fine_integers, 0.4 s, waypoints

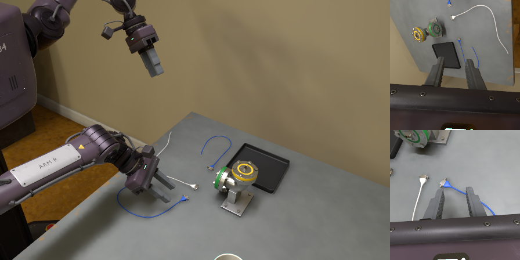R 544 116 44, 70 23 -68, 19 -97 -13, 36. L 405 300 303, 55 -12 -83, -70 47 -54, 35. Camera 819 -459 722, -28 76 -58, 92 39 7
54408,11568,4439,-27081,-1908,-11519,3632,40550,29976,30277,-13147,22981,-5494,3500

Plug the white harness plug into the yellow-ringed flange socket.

57742,20280,5052,-27721,-785,-11770,3632,42301,29659,29595,-13598,22408,-6037,3500
